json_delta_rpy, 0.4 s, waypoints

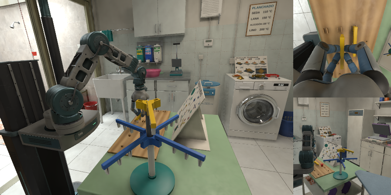R 393 278 96, 0 0 -100, 65 -76 0, 16, tips 0 -18 156, 18 0 156, 0 18 156, -18 0 156. Base. Camera 676 -520 471, -28 91 -30, 96 27 -5

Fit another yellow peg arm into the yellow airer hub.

{"arm": {"position": {"x": 27.1, "y": -103.7, "z": 105.9}, "rotation": {"roll": -0.4, "pitch": -0.3, "yaw": -26.0}, "grip": 0.01, "thumb": {"thumb_x": 0.0, "thumb_y": 10.3, "thumb_z": -5.1}, "index": {"index_x": -16.9, "index_y": 0.0, "index_z": -9.5}, "middle": {"middle_x": 0.0, "middle_y": -15.9, "middle_z": -8.6}, "ring": {"ring_x": 15.3, "ring_y": 0.0, "ring_z": -8.2}}}
